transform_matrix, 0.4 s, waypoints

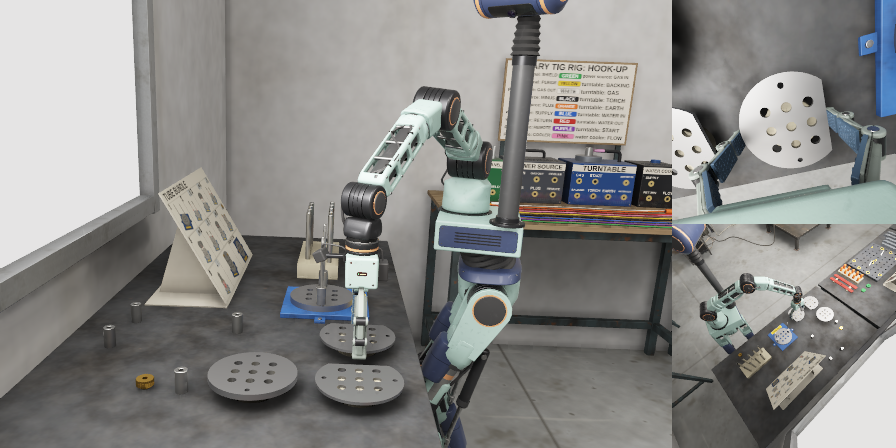R 204 617 874, -1 0 -100, 23 -97 0, 126. Base. Camera 4 1666 1360, 23 -95 -23, -97 -24 4
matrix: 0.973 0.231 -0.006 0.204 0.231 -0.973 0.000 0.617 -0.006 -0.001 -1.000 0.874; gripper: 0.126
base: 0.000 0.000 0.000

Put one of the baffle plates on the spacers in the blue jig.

matrix: 0.973 0.231 -0.006 0.206 0.231 -0.973 0.000 0.617 -0.006 -0.001 -1.000 0.906; gripper: 0.116
